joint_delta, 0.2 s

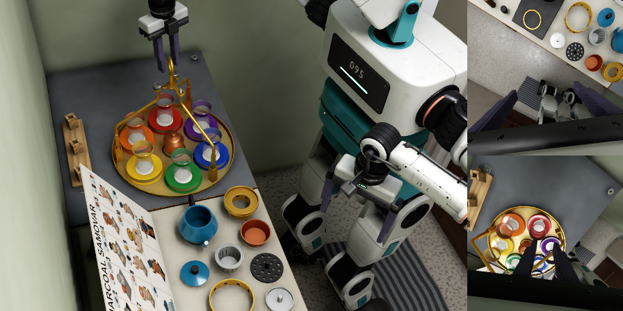R joints 126 79 -124 99 102 -91 98, 404 -448 217, -2 9 -100, -99 -17 0, 35. L joints 107 66 -87 136 108 -97 97, 300 240 259, 0 0 -100, 43 -90 0, 128. Torso joints 386. Base. Camera 957 722 1352, -36 -53 -76, -86 51 5

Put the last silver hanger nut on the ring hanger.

R496585495551416490496501 B500500500
